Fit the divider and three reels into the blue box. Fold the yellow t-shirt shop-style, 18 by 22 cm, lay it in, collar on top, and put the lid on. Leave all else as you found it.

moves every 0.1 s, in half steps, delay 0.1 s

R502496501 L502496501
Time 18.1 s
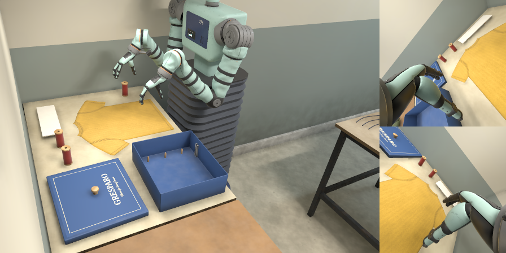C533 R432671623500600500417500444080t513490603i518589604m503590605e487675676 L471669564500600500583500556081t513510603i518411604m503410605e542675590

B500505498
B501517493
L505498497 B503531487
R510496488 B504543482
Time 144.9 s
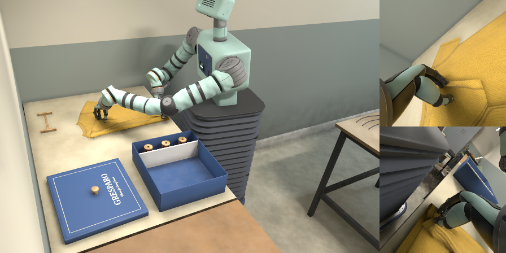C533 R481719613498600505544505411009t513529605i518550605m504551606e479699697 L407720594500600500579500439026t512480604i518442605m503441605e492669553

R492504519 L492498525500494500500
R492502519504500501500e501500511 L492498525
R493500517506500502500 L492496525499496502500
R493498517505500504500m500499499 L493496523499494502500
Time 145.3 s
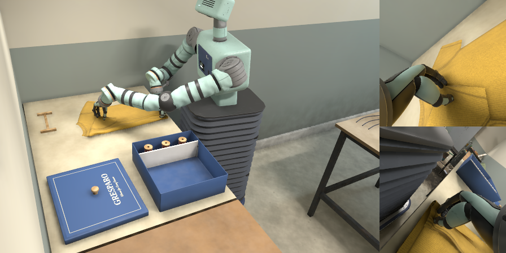C533 R479720617496600508544509411009t513529605i518550605m504551606e479698700 L404720600501600500581500442026t512480604i518442605m503441605e490667559

R493496517503500503500 L494496525500496500500
R491494514504500501500 L495492524500498500500
R491488508504500501500t500497500i500502500m500502500 L499486523
R492476500m500503500 L508476515
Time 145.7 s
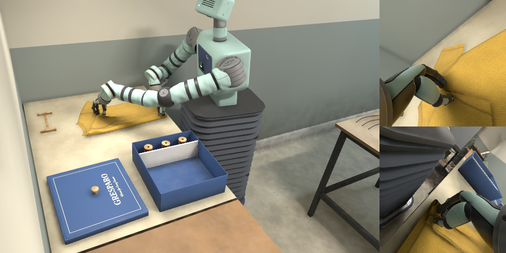C533 R476719621494599511544513411009t513529605i518550605m504550605e477696703 L402719605501600500583500444026t512480604i518442605m503441605e488665565

R492464493 L516464509
R490458484502502501500t500497499i500503500m500504500 L527454500500504500500e504496459
R486456477502504501500m500502500 L536448492500508500500
R484460472500504500500t500495500i500505500m500505500e472482468 L540448487500508500500
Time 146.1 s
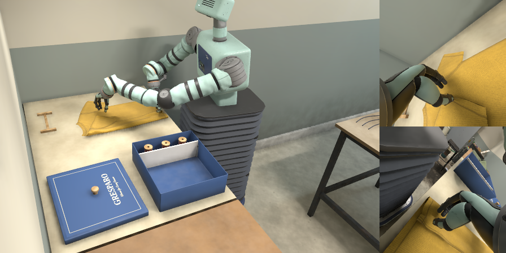C533 R474712619494599512543514411016t513525604i518553605m504554605e471692700 L406711607500600500582500443026t512480604i518442605m503441605e489665560

R485468474500504500500 L538456487501508498500
R490482484 L526474491501506498500
hold
R502496501
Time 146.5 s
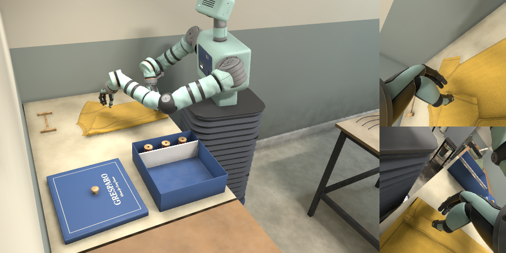C533 R470707614494599513541514410024t513521605i518557605m504558605e465688695 L412704605500600500579500439026t512480604i518441605m503441605e491665551

hold
hold
hold
R502498501498500499500
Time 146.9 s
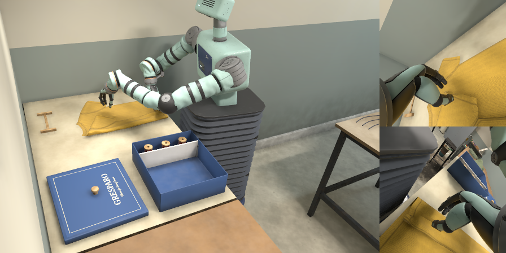C533 R470707614494599513541514410024t513521605i518558605m504558605e465688695 L412704605500600500579499439026t512480604i518441605m503441605e491665551

R498504506493498496500e524522505
R493512515486496491500e555548513
R487524527480496490500e580560519
R484532539478496491500e590558522
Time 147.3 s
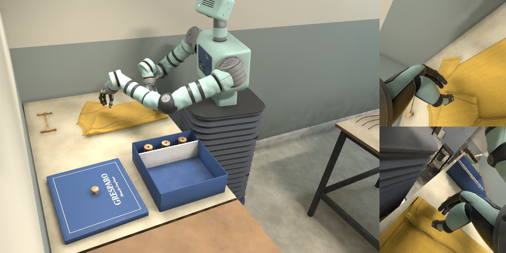C533 R469709616499600505543505410024t513521605i518558605m504558605e471693697 L412704605501600500579499439026t512480604i518441605m503441605e491665551

R486530538483500495500e577544515
R492520525492502498500e546524508
R500506508498500499500
R502500501
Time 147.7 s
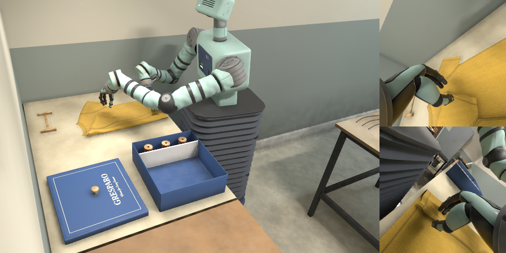C533 R467715623503600494544493410024t513521605i518558605m504558605e487703700 L412704605500600500579499439026t512480604i518441605m503441605e491665551

hold
hold
R502498501t500498500i500502500m500502500 L495496488499504504500t500503500i500497500m500497500
R502500501 L487496475496508507500
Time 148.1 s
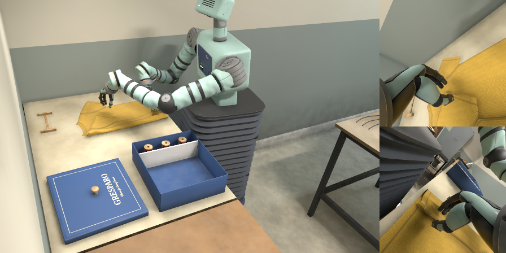C533 R467715623503600494544493410024t513521605i518558605m504558605e488703700 L412704605500600500579499439026t512480604i518441605m503441605e491665551

R503502499 L483498467493508508500t500502500i500498500m500498500
R503502499 L482500465491510508500
R503502499 L480502464489512509500
R502502501 L480504464488512511500
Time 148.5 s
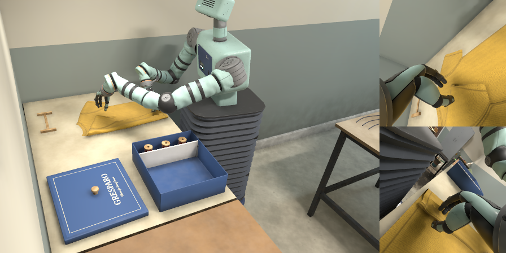C533 R467716623503600494544493410028t513519605i518560605m503560605e488703700 L408705598495600495575500433031t512482604i518439605m503439605e491664550

R502504501 L480508464490512512500
R503504499 L479510466488514513500
R503504499 L482514469488514513500
R503504499 L484516472488514513500
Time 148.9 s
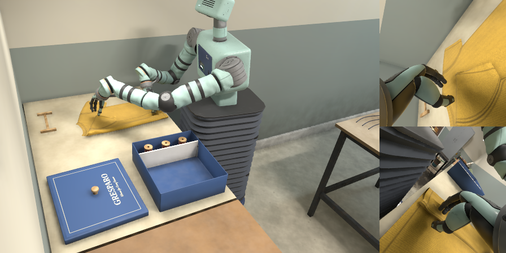C533 R467717623503600494544493410028t513519605i518560605m503560605e489704700 L402707590485598487567500426031t512482604i518439605m503439605e490663550

R502504501 L486518477488516513500
R502504501 L489520482488514513500
R502504501 L494524486488512511500
R502504501 L495524488491510508500
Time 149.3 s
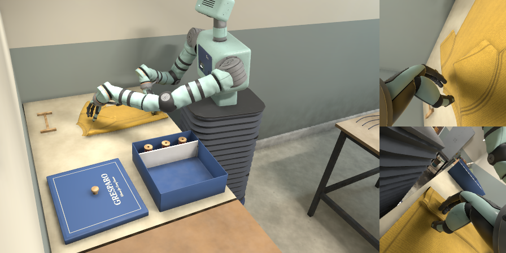C533 R467719623503600494544493410028t513519605i518560605m503560605e490704700 L397713584473594480557499418031t512482604i518439605m503439605e490664552

R502504501 L496522492
R503502499 L499520496
R503500499 L501518498499500502500
R502500501 L503516499
